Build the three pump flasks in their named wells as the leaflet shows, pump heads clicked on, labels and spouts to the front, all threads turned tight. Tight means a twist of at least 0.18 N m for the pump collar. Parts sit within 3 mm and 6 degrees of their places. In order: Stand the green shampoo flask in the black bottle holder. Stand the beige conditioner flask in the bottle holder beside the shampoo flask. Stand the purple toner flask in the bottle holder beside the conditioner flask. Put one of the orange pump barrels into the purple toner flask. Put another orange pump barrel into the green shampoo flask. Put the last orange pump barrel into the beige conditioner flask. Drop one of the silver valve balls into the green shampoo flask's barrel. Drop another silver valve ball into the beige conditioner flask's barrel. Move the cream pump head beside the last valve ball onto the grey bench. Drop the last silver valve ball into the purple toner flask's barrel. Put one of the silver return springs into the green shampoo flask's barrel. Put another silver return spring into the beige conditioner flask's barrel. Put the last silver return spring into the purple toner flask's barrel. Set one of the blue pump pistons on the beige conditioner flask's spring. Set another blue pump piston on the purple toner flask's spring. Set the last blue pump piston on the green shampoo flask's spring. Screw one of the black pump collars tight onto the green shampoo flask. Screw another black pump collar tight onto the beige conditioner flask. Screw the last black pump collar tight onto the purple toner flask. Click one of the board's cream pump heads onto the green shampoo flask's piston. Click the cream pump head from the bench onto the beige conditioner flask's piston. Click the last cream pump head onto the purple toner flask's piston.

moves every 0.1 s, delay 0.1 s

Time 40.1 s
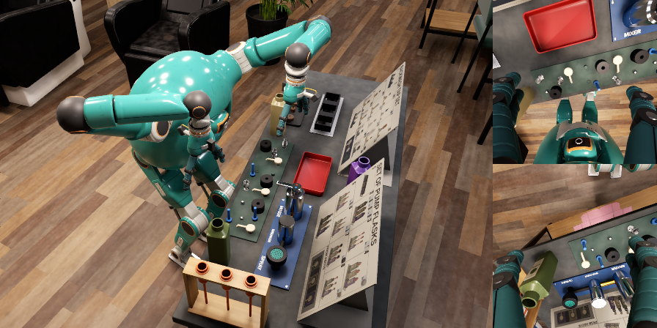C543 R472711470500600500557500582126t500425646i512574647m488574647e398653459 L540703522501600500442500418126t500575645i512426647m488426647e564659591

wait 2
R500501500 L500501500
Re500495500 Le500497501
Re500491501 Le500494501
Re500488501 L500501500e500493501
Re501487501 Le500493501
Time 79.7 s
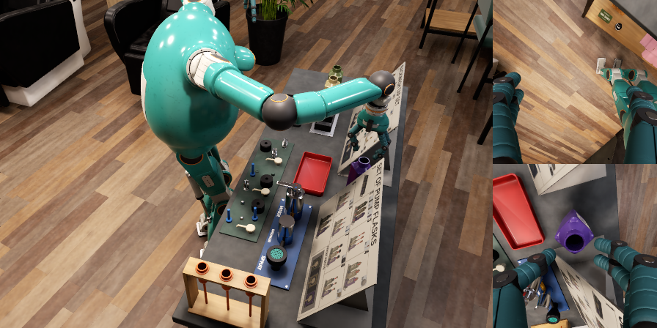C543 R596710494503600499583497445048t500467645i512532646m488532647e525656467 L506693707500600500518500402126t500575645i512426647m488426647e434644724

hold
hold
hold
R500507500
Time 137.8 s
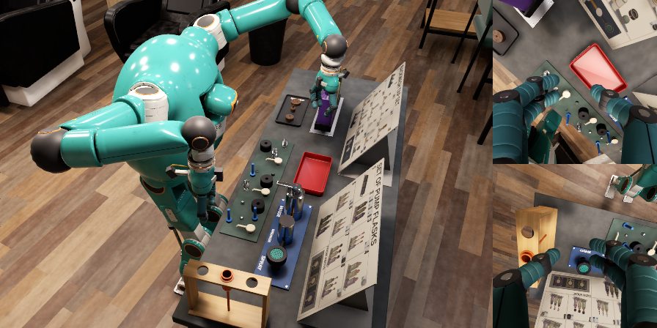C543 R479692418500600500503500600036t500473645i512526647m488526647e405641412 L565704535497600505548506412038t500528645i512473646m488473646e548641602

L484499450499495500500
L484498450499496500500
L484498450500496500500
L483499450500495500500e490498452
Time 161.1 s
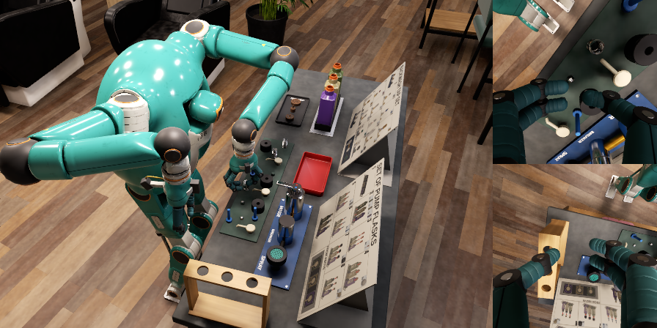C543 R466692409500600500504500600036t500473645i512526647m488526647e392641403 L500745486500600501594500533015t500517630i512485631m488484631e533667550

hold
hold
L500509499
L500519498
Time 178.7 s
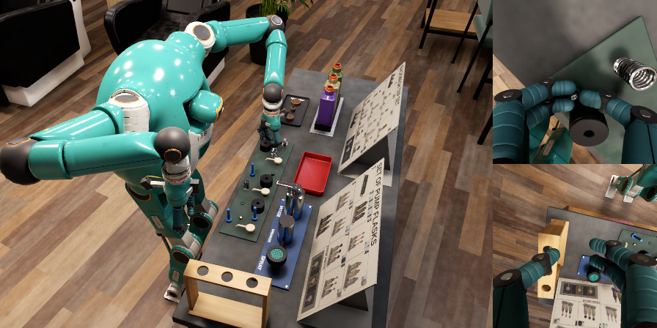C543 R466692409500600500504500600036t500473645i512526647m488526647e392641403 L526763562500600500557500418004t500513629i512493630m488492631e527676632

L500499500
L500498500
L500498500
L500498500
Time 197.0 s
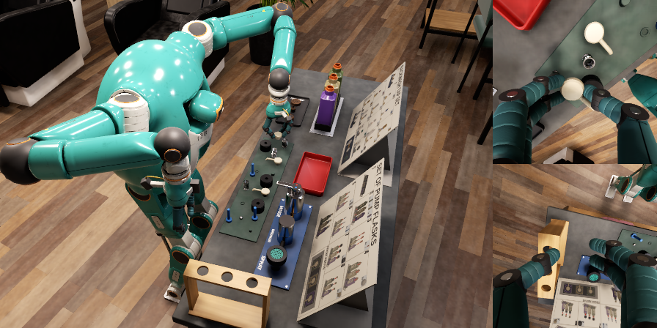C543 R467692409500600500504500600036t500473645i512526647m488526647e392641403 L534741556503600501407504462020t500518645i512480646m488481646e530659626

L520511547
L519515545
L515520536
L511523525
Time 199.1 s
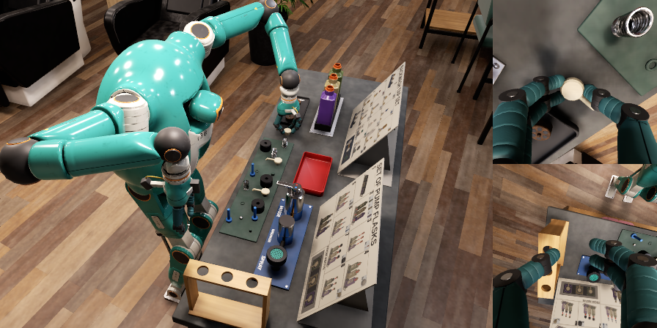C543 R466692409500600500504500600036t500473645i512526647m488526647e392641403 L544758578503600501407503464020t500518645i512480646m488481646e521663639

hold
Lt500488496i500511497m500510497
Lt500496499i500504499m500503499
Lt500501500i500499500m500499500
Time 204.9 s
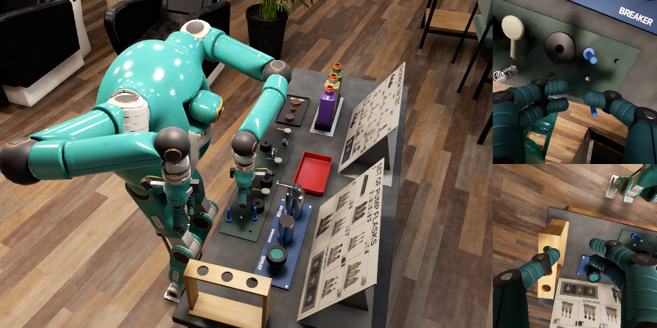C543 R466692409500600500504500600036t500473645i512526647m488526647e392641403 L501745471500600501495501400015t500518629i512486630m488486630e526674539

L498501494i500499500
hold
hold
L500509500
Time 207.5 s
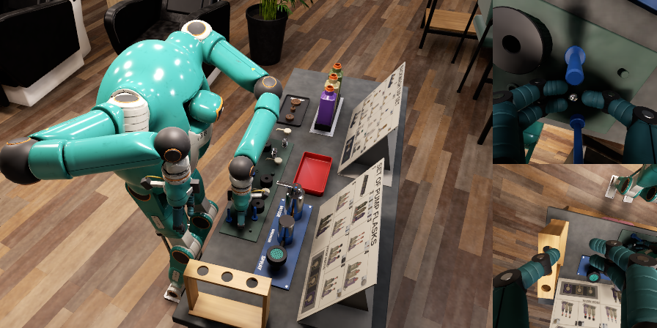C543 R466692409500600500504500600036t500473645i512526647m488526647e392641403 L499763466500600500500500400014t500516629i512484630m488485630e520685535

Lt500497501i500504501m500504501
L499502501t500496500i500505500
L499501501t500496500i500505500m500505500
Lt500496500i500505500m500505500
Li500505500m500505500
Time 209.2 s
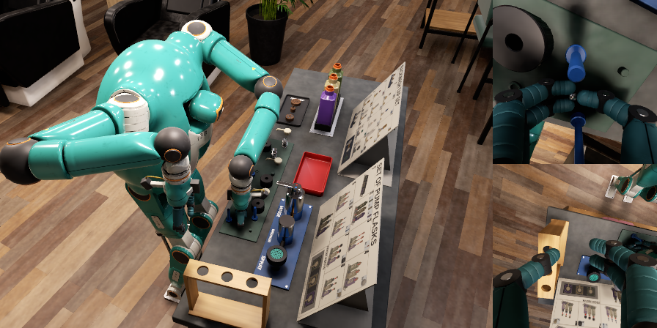C543 R467692409500600500504500600036t500473645i512526647m488526647e392641403 L499762466500600500500500400001t500511629i512493630m488493630e521684535

L501482501
L504473506
L509468513
L515471522
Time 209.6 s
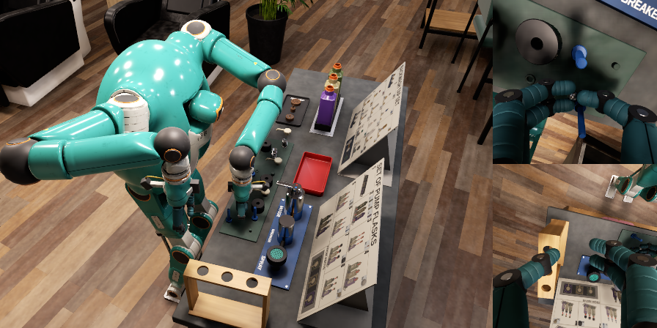C543 R466692409500600500504500600036t500473645i512526647m488526647e392641403 L501751469500600500500500400001t500511629i512493630m488493630e525677539

L521477530
L525481537
L528484541
L529486543
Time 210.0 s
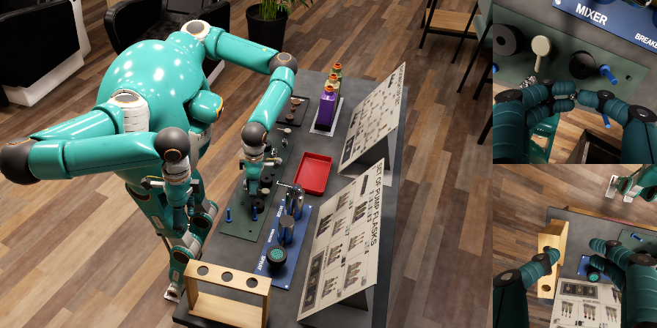C543 R467692409500600500504500600036t500473645i512526647m488526647e392641403 L512742485500600499500499400001t500511629i512493630m488493630e535671555

L529486543
L528486542
L528486542
L529486542
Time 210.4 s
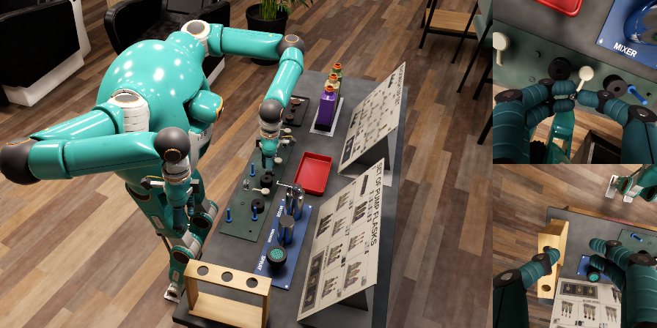C543 R466692409500600500504500600036t500473645i512526647m488526647e392641403 L524735504500600499500499400001t500511629i512493630m488493630e541666577

L529486543
L529486543
L529485542
L529485542
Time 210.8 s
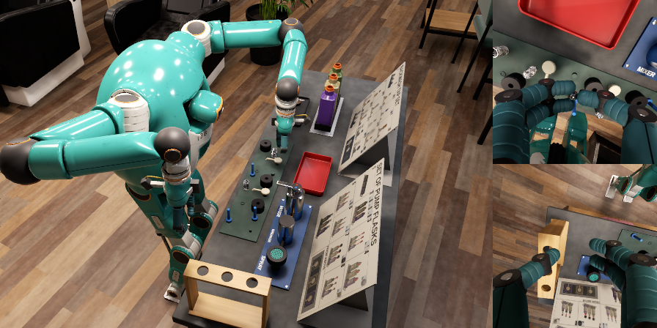C543 R467692409500600500504500600036t500473645i512526647m488526647e392641403 L537729523500600500500500400001t500511629i512493630m488493630e540661598

L529486543
L529486543
L529485542e486487536
L529486542
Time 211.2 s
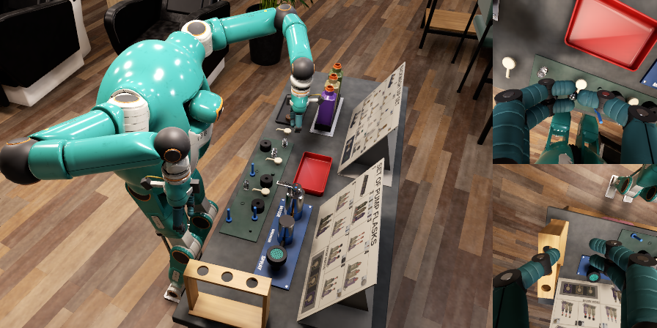C543 R467692409500600500504500600036t500473645i512526647m488526647e392641403 L549722543500600500500500400001t500511629i512493630m488493630e535656616

L529485542
L529487543
L529485542
L529485543
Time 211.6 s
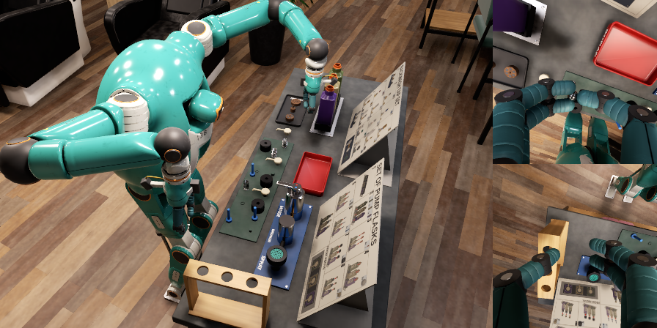C543 R467692409500600500504500600036t500473645i512526647m488526647e392641403 L562716562500600500500500400001t500511629i512493630m488493630e528653628

L529486543
L529486542
L528486541
L525489537
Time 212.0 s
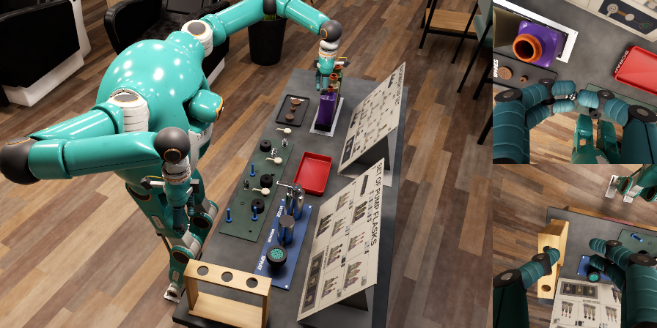C543 R466692409500600500504500600036t500473645i512526647m488526647e392641403 L573710578500600500500500400001t500511629i512493630m488493630e524652633

L521493531
L514500521e497497503
L508506511
L504506504
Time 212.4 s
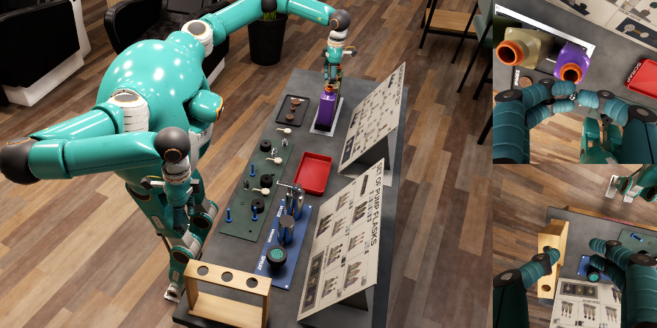C543 R467692409500600500504500600036t500473645i512526647m488526647e392641403 L581709591499600500499500400001t500511629i512493630m488493630e522651636

hold
L500500500500500499500
hold
hold
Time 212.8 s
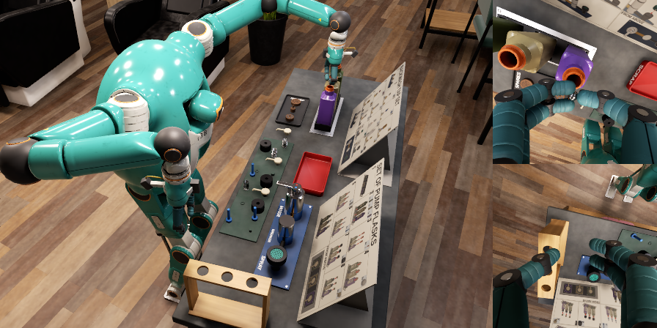C543 R466692409500600500504500600036t500473645i512526647m488526647e392641403 L581709591500600500499500400001t500511629i512493630m488493630e522651636

L501508500
L502514500
L502515500
L501511500
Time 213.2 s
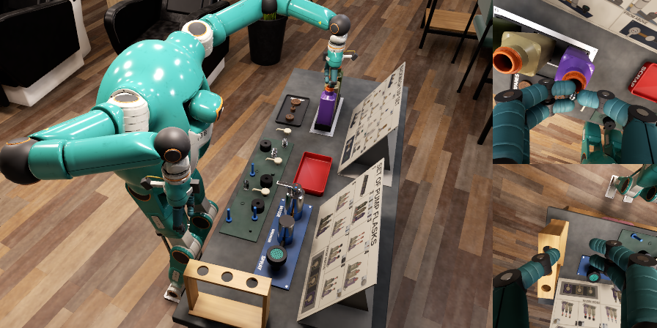C543 R467692409500600500504500600036t500473645i512526647m488526647e392641403 L582714591500600500500500400001t500511629i512493630m488493630e522653636

L500507500
hold
hold
hold
Lt500500499i500499500m500499500
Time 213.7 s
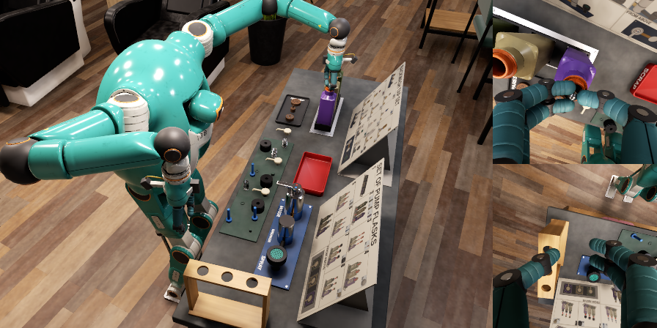C543 R466692409500600500504500600036t500473645i512526647m488526647e392641403 L582716591500600500500500400001t500511629i512493630m488493630e522653636

Lt500503500i500495500m500496500
Lt500504500i500493500m500493500
Lt500504500
hold
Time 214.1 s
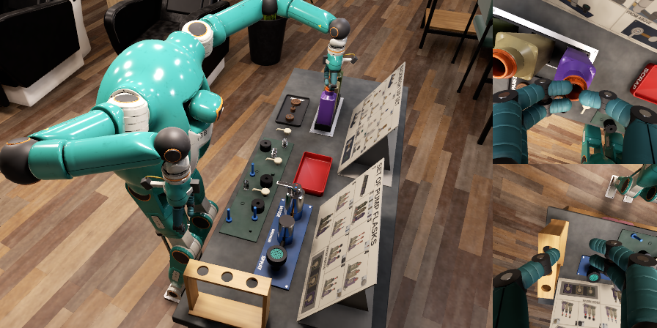C543 R467692409500600500504500600036t500473645i512526647m488526647e392641403 L582716591500600500500500400010t500514629i512487630m488487630e522653636

hold
hold
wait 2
L500494500
L500488500
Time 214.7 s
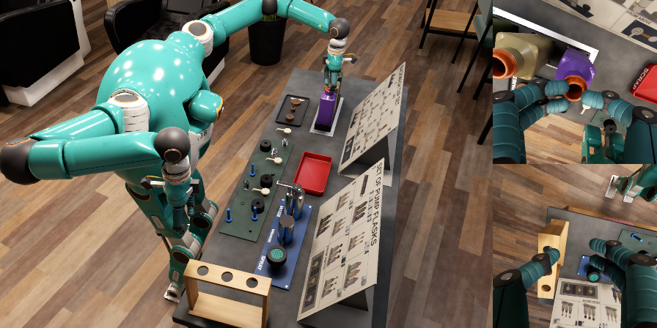C543 R467692409500600500504500600036t500473645i512526647m488526647e392641403 L582715591500600500500500400013t500516629i512486630m488486631e522653636

L501485500
L500487500500500501500
L500492500
hold
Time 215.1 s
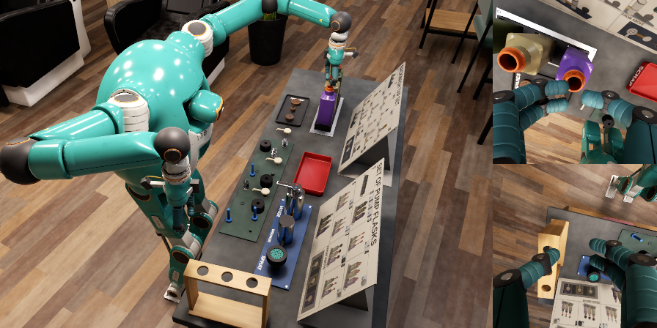C543 R466692409500600500504500600036t500473645i512526647m488526647e392641403 L582709591500600500500500400013t500516629i512486630m488486631e522652635

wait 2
Lt500502503i500498503m500498503
Lt500514512i500485511m500486511
Lt500533518i500464518m500464518
Lt500548514i500452513m500452513
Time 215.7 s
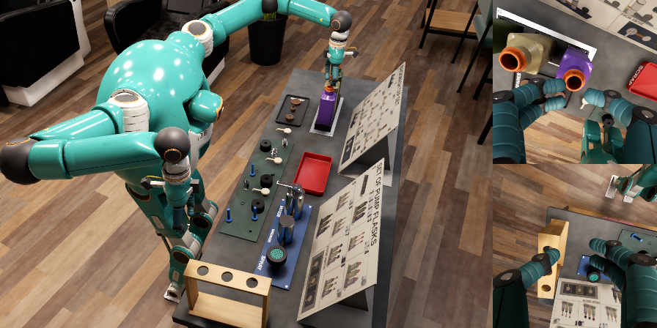C543 R466692409500600500504500600036t500473645i512526647m488526647e392641403 L582709591500600500500500400042t500530641i512470643m488471643e522652635

Lt500542505i500457504m500456504
Lt500528498
Lt500513497i500487498m500487498
Li500495499
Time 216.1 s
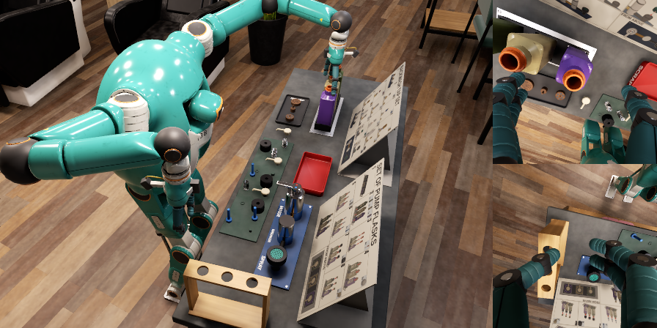C543 R466692409500600500504500600036t500473645i512526647m488526647e392641403 L582709591500600500500500400126t500573646i512428647m488427647e522652635

hold
Lt500501500
L499496499t500489500i500508500m500509500
L497490497t500488500i500512500m500513500
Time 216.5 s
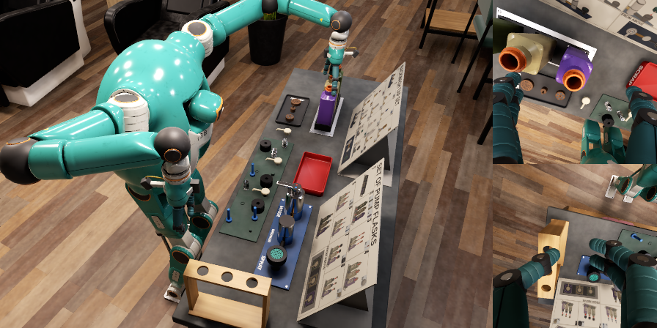C543 R467692409500600500504500600036t500473645i512526647m488526647e392641403 L582709591500600500500500400126t500572646i512428647m488428647e522651635

L491489493500502500500t500489500i500511500
L483494486500506500500t500493499i500511499m500510499
L476501479500511500500t500494500i500511500m500510500
L470507474501517500500t500494500i500511500m500511500
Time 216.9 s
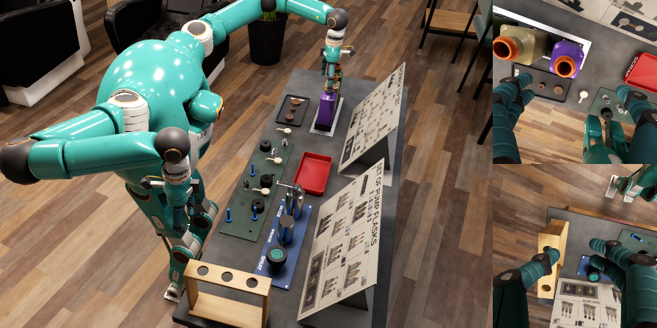C543 R466692409500600500504500600036t500473645i512526647m488526647e392641403 L577706586500600500493500400101t500560646i512442647m488441647e522650636

L465512471501522500500t500494500i500512500m500512500
L464514469500523500500t500493500i500512500m500511500
L464515469500523500500t500493500i500512500m500511500e505501494
L464516469500523501500t500492500i500512500m500512500
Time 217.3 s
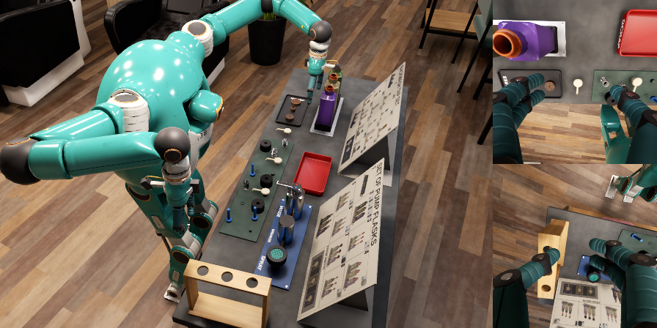C543 R467692409500600500504500600036t500473645i512526647m488526647e392641403 L560712571501600501457502410077t500551646i512458647m488456647e522651635

L464516468500523501500t500492500i500512500m500512500
L464516469500523500500t500491500i500512500m500512500
L464517470500523500500t500491500i500512500m500512500
L465519470500524500500t500489500i500505500m500511500
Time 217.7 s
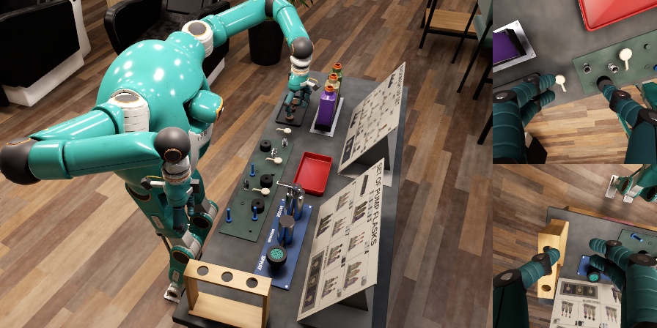C543 R466692409500600500504500600036t500473645i512526647m488526647e392641403 L544720557502600502428503430053t500541646i512472647m488471647e528654629

L467523472500523500500t500488500i500505500m500506500
L469527474500522500500t500488500i500504500m500504500e514514476
L475529479499520500500t500495500i500501500
L483529486499515500500t500498499i500503499m500503499
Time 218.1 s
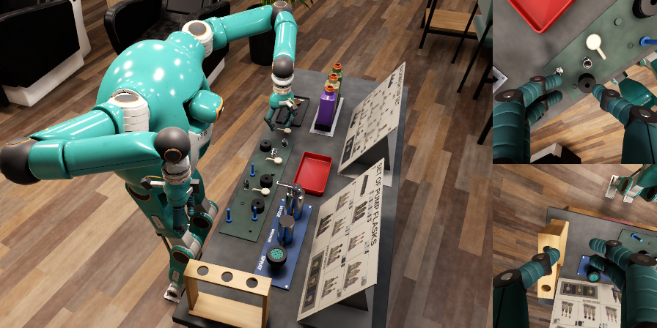C543 R466692409500600500504500600036t500473645i512526647m488526647e392641403 L531731546503600501409503458034t500528646i512477647m488477647e534661619

L490528493500509500500t500496500i500501500m500501500
L496523497t500496499i500502499m500502499
L500515499i500501500m500501500
L500507500t500497500m500499500
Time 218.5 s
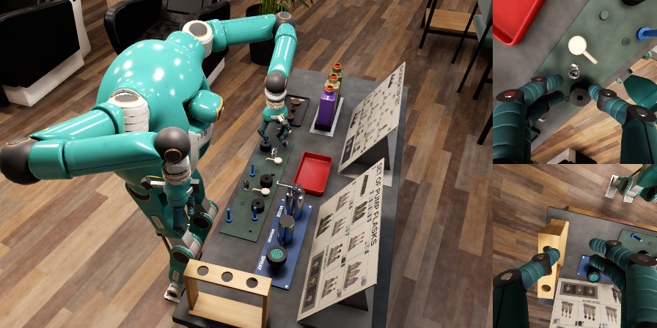C543 R467692409500600500504500600036t500473645i512526647m488526647e392641403 L529741544503600501406503466029t500525645i512478646m488479646e535667616

Lt500498500m500501500
Li500501500
Li500499500m500499500
L501503500
L501510500
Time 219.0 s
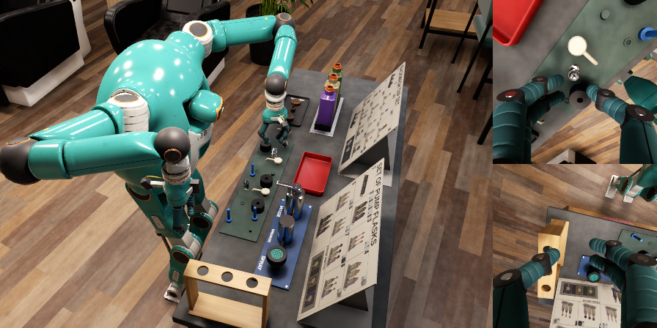C543 R466692409500600500504500600036t500473645i512526647m488526647e392641403 L529742544503600501406503466028t500523645i512478646m488479646e535668616

L500517500
L500522500
L501521500
L500516500
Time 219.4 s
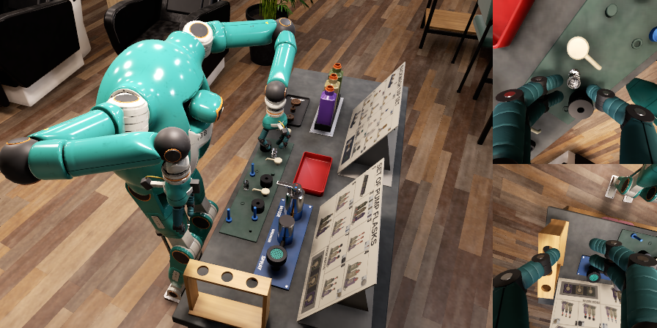C543 R467692409500600500504500600036t500473645i512526647m488526647e392641403 L529751544503600501406503466028t500523645i512478646m488478646e535673615

L500510500
hold
hold
hold
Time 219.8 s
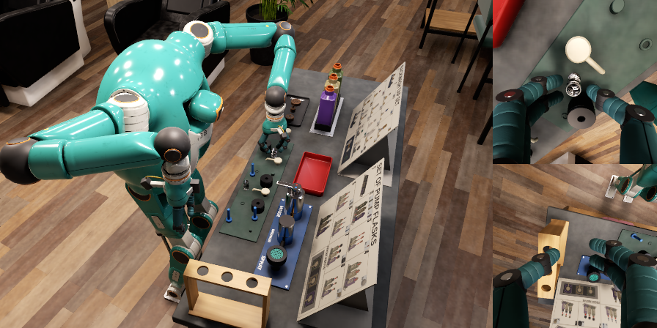C543 R466692409500600500504500600036t500473645i512526647m488526647e392641403 L529753544503600501406503466028t500523645i512478646m488478646e535675615

L500499499t500496500i500504500m500504500
hold
L500500499t500496500i500504500m500504500
Lt500496500i500504500m500505500
Lt500496500i500504500
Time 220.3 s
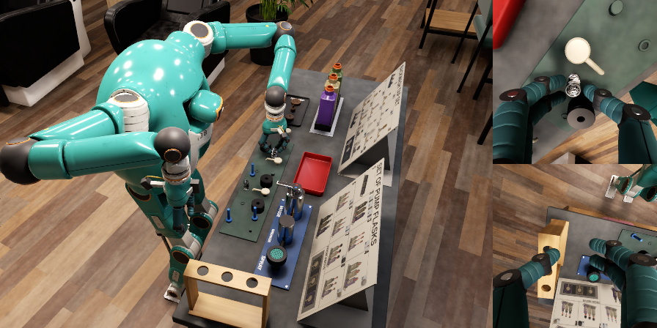C543 R466692409500600500504500600036t500473645i512526647m488526647e392641403 L529753543503600501406503466019t500518645i512482646m488483646e535675614

Lt500496500i500504500m500505500
Lt500496500i500504500m500505500
Lt500496500i500504500m500505500
Lt500501500i500499500m500505500
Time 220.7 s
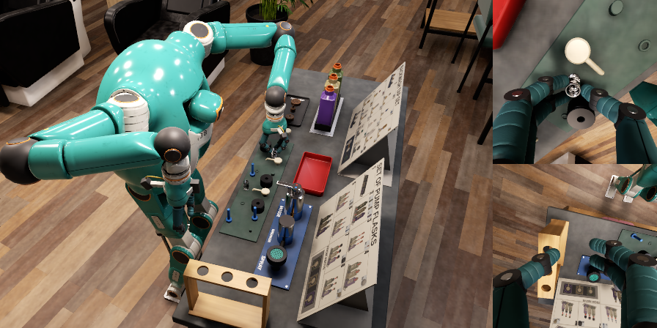C543 R466692409500600500504500600036t500473645i512526647m488526647e392641403 L529753543503600501406503466011t500515646i512485647m488487647e535675614

Lt500498499i500502499m500501499
Lt500494497i500504498m500503498
Lt500495498i500503499m500500499
Lt500496499m500501499
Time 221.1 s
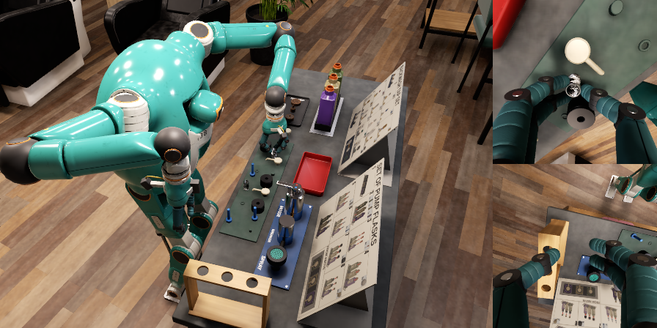C543 R467692409500600500504500600036t500473645i512526647m488526647e392641403 L529753543503600501406503466010t500514645i512486646m488488646e535675614

Lm500502499
Li500503499
hold
hold
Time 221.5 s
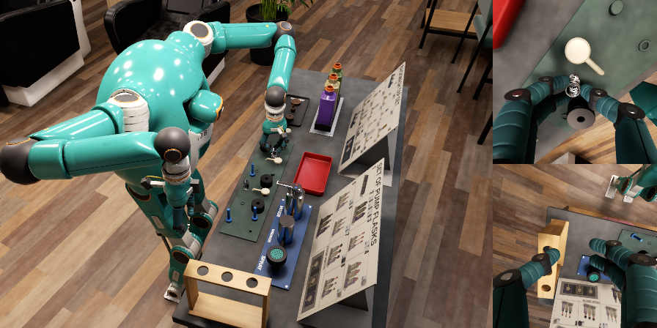C543 R467692409500600500504500600036t500473645i512526647m488526647e392641403 L529753543503600501406503466010t500514645i512485646m488488646e535675614

L500489500i500504499
L502477502
L507469509e497475513
L513466518500499501500
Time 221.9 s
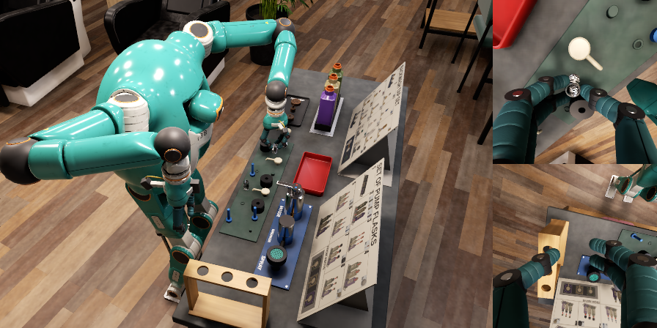C543 R467692409500600500504500600036t500473645i512526647m488526647e392641403 L530745545503600501406503466010t500514645i512486646m488488646e535669617

L520466527500497501500
L524469533500496500500t500496498m500503499
L527474537500496500500
L529478539500496500500
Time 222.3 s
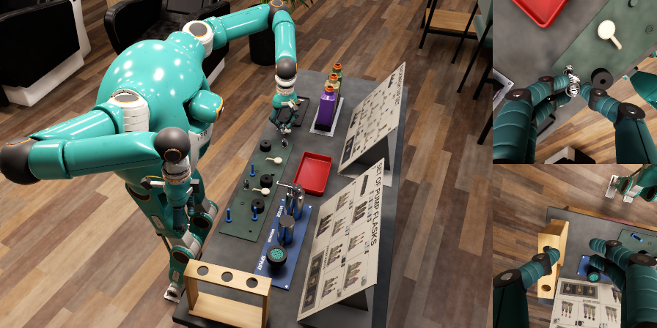C543 R466692409500600500504500600036t500473645i512526647m488526647e392641403 L540731559503600501408503461010t500514645i512486646m488488646e527658631

L529480540501496500500
L529480540501496500500t500496499
L529480540500496500500
L530481540500496500500
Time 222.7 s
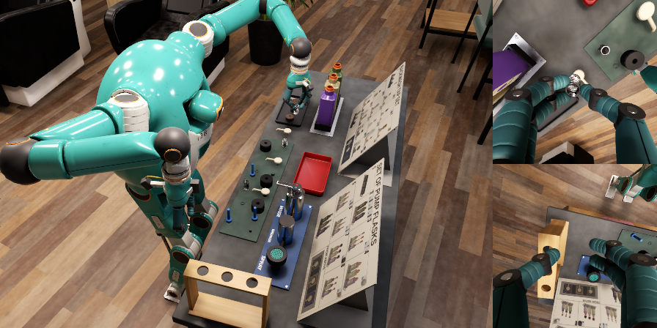C543 R467692409500600500504500600036t500473645i512526647m488526647e392641403 L553722577503600501411503455010t500514645i512486646m488488646e517653642

L530481540501497500500
L529481540501497500500e487489509
L529481540500496499500
L529480540500496499500
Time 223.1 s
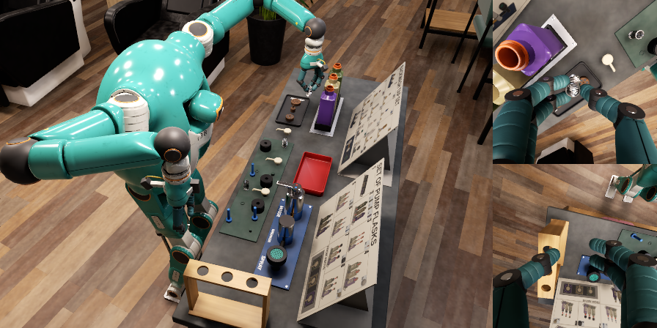C543 R466692409500600500504500600036t500473645i512526647m488526647e392641403 L565713595503600501413503450010t500514645i512486646m488488646e511648647

L529481540501496500500
L530481540501496500500
L530481540501496500500
L529481540501496499500
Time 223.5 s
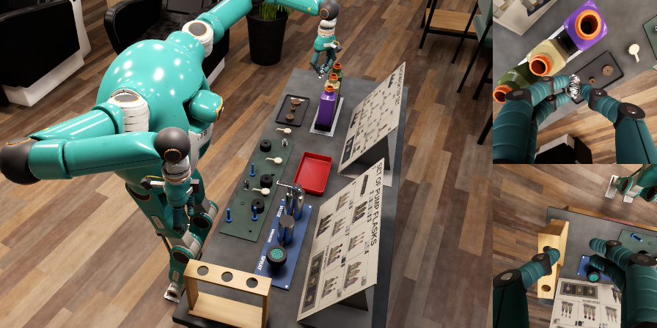C543 R467692409500600500504500600036t500473645i512526647m488526647e392641403 L577705611502600501416502446010t500514645i512486646m488488646e510648647

L529483540501496499500
L529486539500497500500
L525491534500497500500
L520497527501497499500
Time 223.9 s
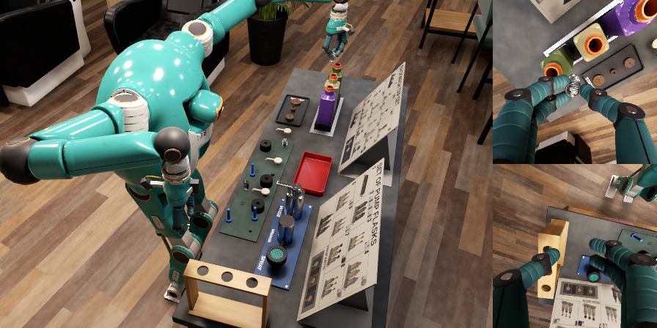C543 R467692409500600500504500600036t500473645i512526647m488526647e392641403 L590698630502600500419502441010t500514645i512486646m488488646e516649642

L513506517
L506511508
L502508503
L500503500
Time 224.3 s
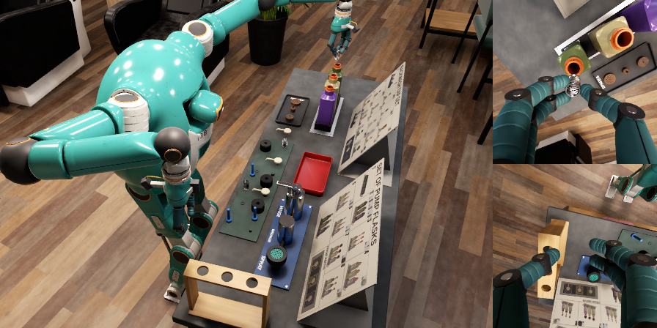C543 R467692409500600500504500600036t500473645i512526647m488526647e392641403 L594701635502600501420503440010t500514645i512486646m488488646e518651640

hold
L500500500
hold
hold
L502504496502500499500
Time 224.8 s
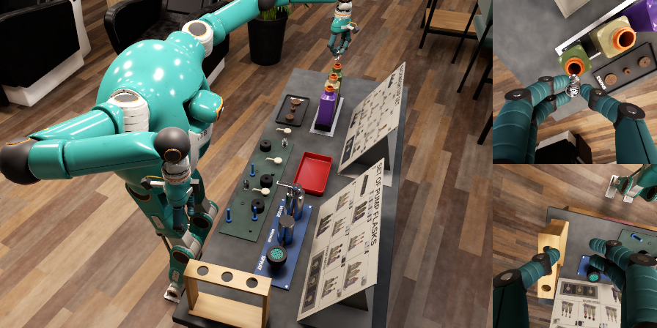C543 R467692409500600500504500600036t500473645i512526647m488526647e392641403 L594701635503600502420503440010t500514645i512486646m488488646e518651640

L503508493504500498500
L503509494503500498500
L503508497t500495498i500505498
L502505499
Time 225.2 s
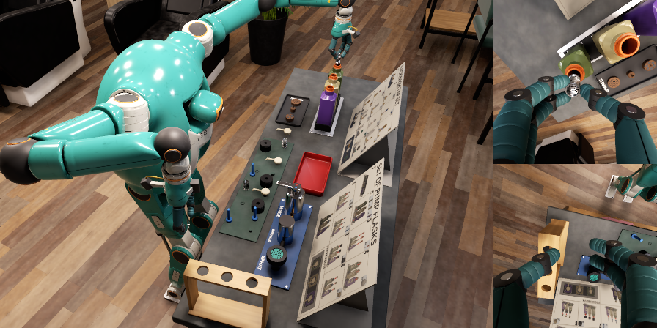C543 R467692409500600500504500600036t500473645i512526647m488526647e392641403 L595704633505600505420507440010t500514645i512486646m488488646e518652640

hold
hold
hold
L500502500
L500504500
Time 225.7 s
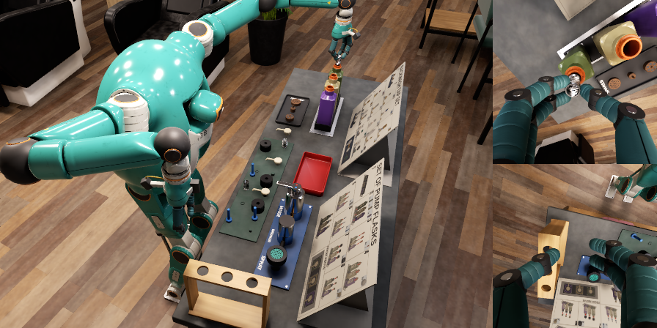C543 R466692409500600500504500600036t500473645i512526647m488526647e392641403 L595706633505600505420507440010t500514645i512486646m488488646e519652640

L500505500
L499505500
L499505500
L500505500
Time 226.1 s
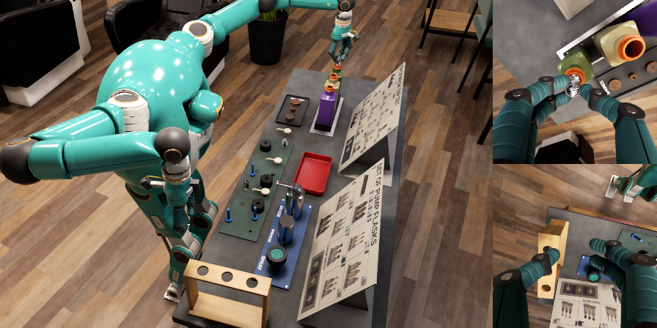C543 R466692409500600500504500600036t500473645i512526647m488526647e392641403 L595708633505600505420507440010t500514645i512486646m488488646e519653640

L500505500
L500505500
L500505500
L500505500
